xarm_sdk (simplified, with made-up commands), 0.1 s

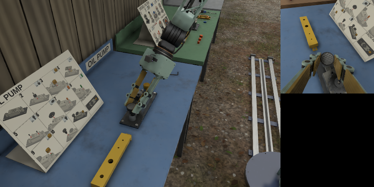R 871 359 86, 32 56 -77, 86 -51 0, 45. Camera 581 1038 700, 28 -75 -60, -94 -35 -1
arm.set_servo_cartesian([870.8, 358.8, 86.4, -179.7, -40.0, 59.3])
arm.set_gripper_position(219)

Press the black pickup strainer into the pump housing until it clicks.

arm.set_servo_cartesian([870.8, 358.8, 82.4, -179.7, -40.0, 59.3])
arm.set_gripper_position(153)
